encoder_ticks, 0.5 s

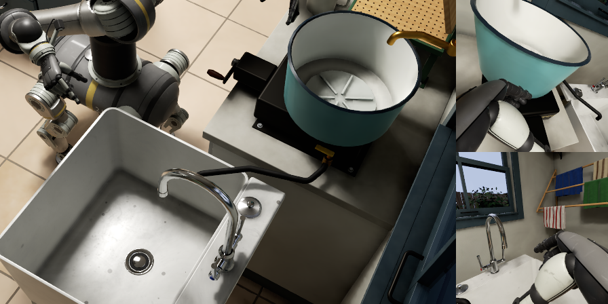R joints -36 18 119 139 105 -57 49, 288 -490 589, 79 17 -58, 42 -85 32, 61, tips 13 -11 103, 13 89 104, 5 37 63, -8 34 56, -18 33 50. L joints 91 42 -27 126 86 -85 98, 578 60 568, -21 -84 -50, -94 3 35, 81, tips 13 10 103, 18 -89 104, 3 -89 105, -11 -90 102, -24 -88 86. Torso joints 137. Camera 992 -1266 1896, -19 52 -84, 88 47 9
1641,2249,3405,3625,3242,1402,2600,61,13,-11,103,13,89,104,5,37,63,-8,34,56,-18,33,50,3083,2529,1745,3477,3022,1080,3160,81,13,10,103,18,-89,104,3,-89,105,-11,-90,102,-24,-88,86,137

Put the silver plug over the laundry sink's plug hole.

1689,2358,3271,3593,3116,1491,2580,61,13,-10,103,14,89,104,5,36,63,-8,34,55,-18,33,50,3087,2529,1746,3478,3023,1078,3161,81,13,10,103,18,-89,104,3,-89,105,-11,-90,102,-24,-88,86,136
